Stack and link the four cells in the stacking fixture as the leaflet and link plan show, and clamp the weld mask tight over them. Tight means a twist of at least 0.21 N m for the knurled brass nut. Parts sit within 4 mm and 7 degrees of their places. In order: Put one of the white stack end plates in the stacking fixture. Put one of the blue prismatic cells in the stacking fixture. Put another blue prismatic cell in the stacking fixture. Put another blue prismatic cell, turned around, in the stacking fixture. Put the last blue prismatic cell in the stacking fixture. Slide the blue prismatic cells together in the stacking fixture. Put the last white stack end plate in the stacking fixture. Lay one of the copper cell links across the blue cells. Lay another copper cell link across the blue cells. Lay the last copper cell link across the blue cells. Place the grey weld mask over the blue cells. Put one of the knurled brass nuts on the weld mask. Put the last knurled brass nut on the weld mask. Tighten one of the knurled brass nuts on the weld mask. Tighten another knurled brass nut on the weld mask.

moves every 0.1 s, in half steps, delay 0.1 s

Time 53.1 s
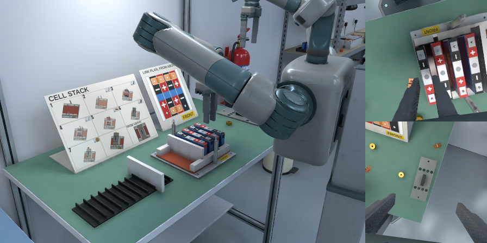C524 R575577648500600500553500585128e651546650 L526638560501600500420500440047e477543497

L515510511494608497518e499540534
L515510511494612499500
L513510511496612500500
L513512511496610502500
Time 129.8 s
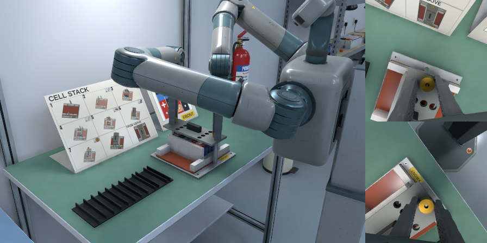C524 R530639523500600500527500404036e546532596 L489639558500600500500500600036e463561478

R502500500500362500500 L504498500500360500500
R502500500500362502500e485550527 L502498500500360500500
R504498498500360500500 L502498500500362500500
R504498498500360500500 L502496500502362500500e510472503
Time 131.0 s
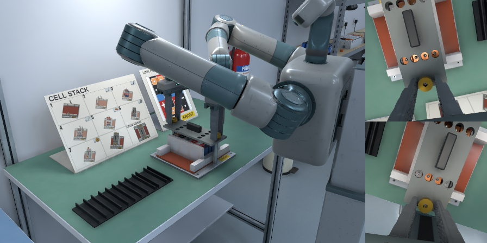C524 R530638523500600500531500595036e540555606 L489639558500600500444500417036e470544480

R502498498500362500500 L502498500500360500500
R504498498500362500500e493534505 L502498500500362500500
R502498500500360502500 L502496500500362500500e527458517
R502498500500376502464 L504496498500376500464
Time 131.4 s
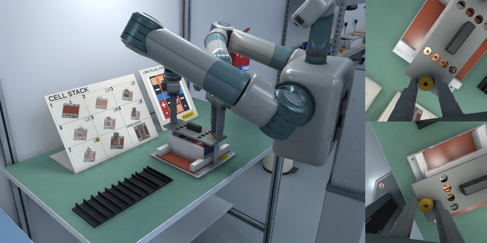C524 R530638523500600499440501580036e539561607 L489639558500600500536500407036e474537481

R502498500502456502500 L504496498500454500500
R504498500502548500500 L502498498500546500500
R502500500502614500500e506474501 L502498498500612500500
R502500500500640500500 L502498498500636500500
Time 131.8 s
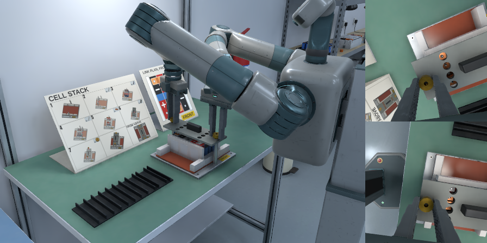C524 R530638523500600500435500576028e538561606 L489638558500600500543500410029e474537481

R502500500500646500500e510462497 L502498498500642500500
R502500500500646500500 L502498498500642500500
R502498502500646500500 L502498498500642500500e478542494
R502498502500646500500 L502498496500642500500
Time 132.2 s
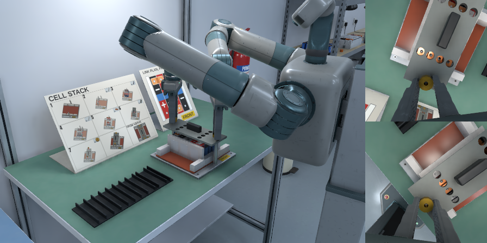C524 R530638523500600500516500599027e540554605 L489638559500600500461500408029e470544480

R502498502500646500500e511462493 L502498496500642500500
R502498502500646498500 L502498496500642500500
R502498502500644498500e515456491 L502498496500642500500
R502498502500646500500 L502498496500642500500e486536495
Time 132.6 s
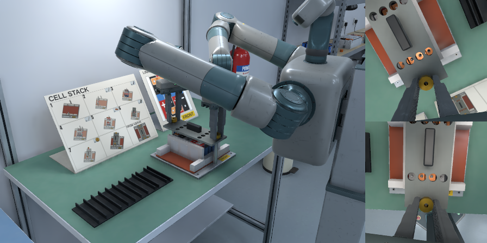C524 R530638523500600499586500551027e541548603 L489638559500600500405500468029e467551479

R502498502502646500500 L500500496498642500500
R502498502502646500500 L500500496498642502500
R504498502502646498500e514456483 L500500496498642502500
R504498502500646498500 L500500496500642502500
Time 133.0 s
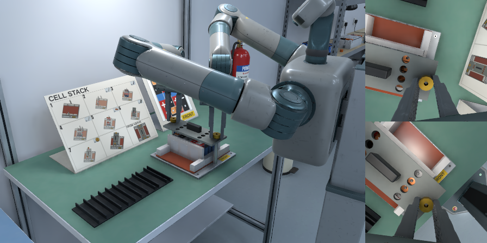C524 R529639523500600499590500456027e544539600 L489638559500600500420500560029e465556478

R504498502500646498500e518448476 L500500496500642500500e492528497
R504498502500644498500 L500500496500642500500
R504498502502644498500 L498500496500642500500
R504498502502646498500 L498500496500642502500
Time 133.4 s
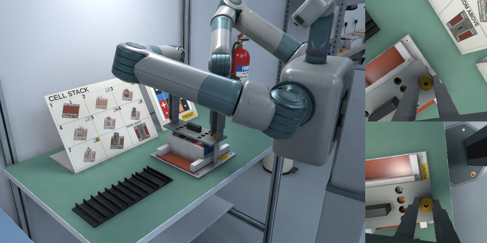C524 R529639523500600499535499406027e547530595 L489638558500600500482500598029e463561478

R504498502502646498500e522442458 L498500498500642502500e494526501
R504498502500646500500 L498500498500642502500
R504498500500646500500 L498500498500642502500
R504498500500646500500 L500500498500642502500
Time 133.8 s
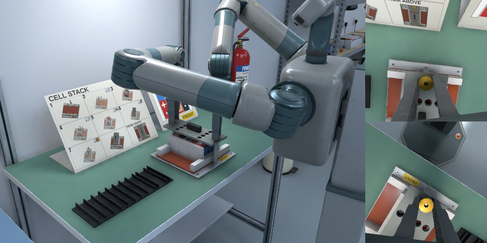C524 R529639523500600499450499413027e551520587 L489638558501600500562499578029e462565478

R504498500500644498500 L500500498500642502500e496520500
R504498500500636498500 L500500498500634502500
R504498500502596500500 L500500498500594502500
L500500498500548502500
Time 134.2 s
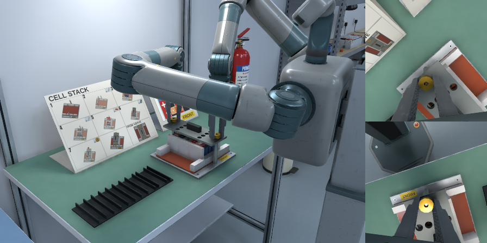C524 R530639523500600499402500481027e556510576 L489639558500600500600500507029e462568478

R502498500502514500500
hold
hold
R502498500500454500510 L500500498498454500510
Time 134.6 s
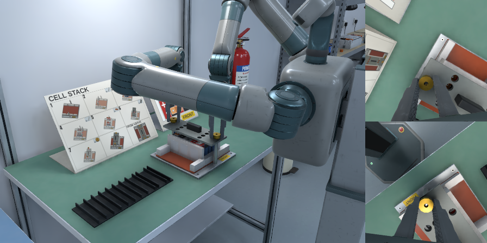C524 R530639523500600500400500493027e557509575 L489639558500600500600500494029e462568478

R504498500500408500509 L500500498498408500507
R502498500500374500500 L502498500500374500500e504482502
R502500502500364500500 L504498502500366502500
R502500500500362500500 L504496502500362502500
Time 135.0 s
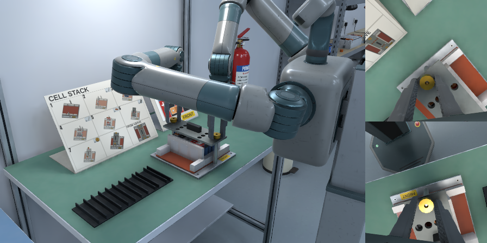C524 R530639523500600500418500443036e552517585 L489639558500600500589500546036e462566478

R504500500500360500500e473562554 L504498500500360500500e506480503
R502498500500360502500 L502496500500358500500
R502498500500358502500 L502498498500358500500
R502498498500358500500 L502498500500356500500
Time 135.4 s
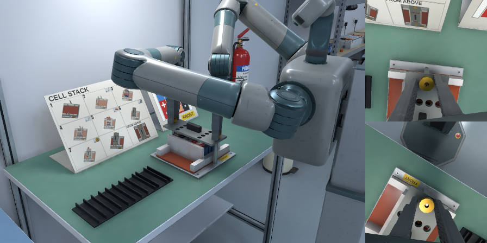C524 R530639523500600500489500401036e548528594 L489639558500600500523500597036e463562478

R502500500500358500500e479560536 L502500500502356500500e506478501
R502500500500358500500 L502498500502356500500
R502498500500358502500 L502496498502358500500
R504498498500356500500e485552527 L504496498500358500500e508474503
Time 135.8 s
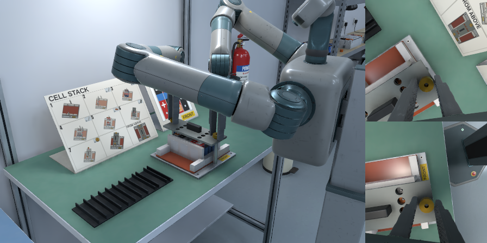C524 R529639523500600500569500428036e545537599 L489639558500600500440500580036e464557478

R504500500500356500500 L502498500500358500500
R502500500500358500500 L502498500500358500500
R502500500500358500500e488548519 L502500500500358500500e510472505
R502498500500358500500 L502498500500358500500
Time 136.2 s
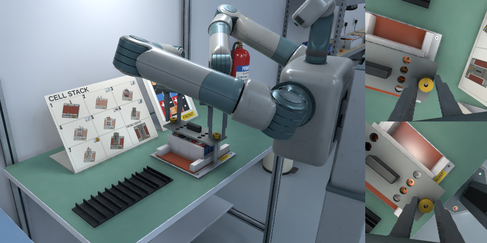C524 R530639523500600500600500506036e542546603 L489639558500600500400500506036e466552479

R502498500500358502500 L504498500500356500500
R504498500500358500500e491544515 L504496500500356500500e515466507
R502500500500358502500 L502498500500356500500
R502500500502356500500e491536511 L502496500500358500500
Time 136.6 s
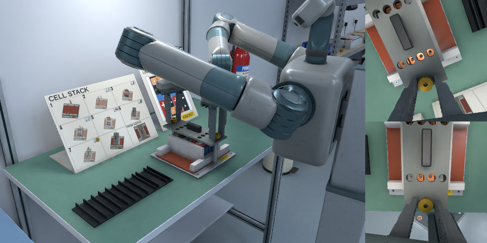C524 R530639523500600500550500586036e540553605 L489639558500600500440500420036e469546480

R502500498500356500500 L502498498500358500500
R502498498502356500500 L502498500500358502500
R502498498500358500500e493538509 L502498500500358502500
R502498500500358502500 L502498500500358500500e529458517
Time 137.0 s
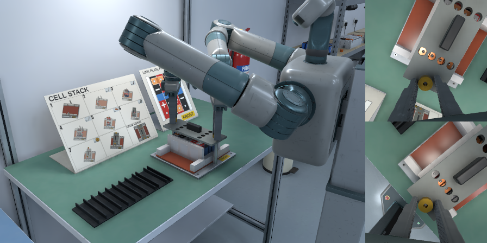C524 R530639523500600500476500597036e539560606 L489639558500600500511500401036e473539481

R502498500500364502464 L504498498500364500464
R504500500500436502500 L502498498500436500500
R504500498500530500500e502494500 L502498500500530500500
R502500498500606500500 L502498498500604500500
